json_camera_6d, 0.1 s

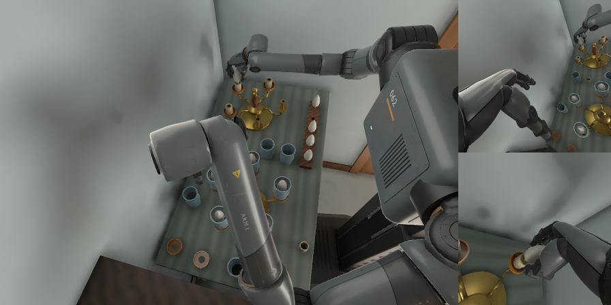R 38 -348 1189, 9 50 86, -78 -50 38, 43, tips 16 17 124, 26 77 125, 6 76 125, -13 40 65. L -98 15 578, 8 51 86, 55 69 -46, 96, tips 17 13 122, 29 -106 123, 6 -107 125, -13 -40 67. Base. Camera 1018, -8 -51 -86
{"right": {"position": [0.038, -0.348, 1.189], "rotation": [-0.623, 0.704, -0.342, -0.777, -0.503, 0.378], "gripper": 0.043, "thumb": [0.016, 0.017, 0.124], "index": [0.026, 0.077, 0.125], "middle": [0.006, 0.076, 0.125], "ring": [-0.013, 0.040, 0.065]}, "left": {"position": [-0.098, 0.015, 0.578], "rotation": [0.830, -0.511, 0.223, 0.552, 0.695, -0.461], "gripper": 0.096, "thumb": [0.017, 0.013, 0.122], "index": [0.029, -0.106, 0.123], "middle": [0.006, -0.107, 0.125], "ring": [-0.013, -0.040, 0.067]}, "base": [0.000, 0.000, 0.000]}

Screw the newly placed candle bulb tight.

{"right": {"position": [0.037, -0.349, 1.190], "rotation": [-0.253, 0.844, -0.473, -0.963, -0.176, 0.203], "gripper": 0.043, "thumb": [0.017, 0.016, 0.124], "index": [0.027, 0.077, 0.125], "middle": [0.006, 0.076, 0.125], "ring": [-0.013, 0.041, 0.066]}, "left": {"position": [-0.099, 0.015, 0.578], "rotation": [0.830, -0.511, 0.224, 0.552, 0.694, -0.462], "gripper": 0.096, "thumb": [0.017, 0.013, 0.122], "index": [0.029, -0.106, 0.123], "middle": [0.006, -0.107, 0.125], "ring": [-0.013, -0.040, 0.067]}, "base": [0.000, 0.000, 0.001]}
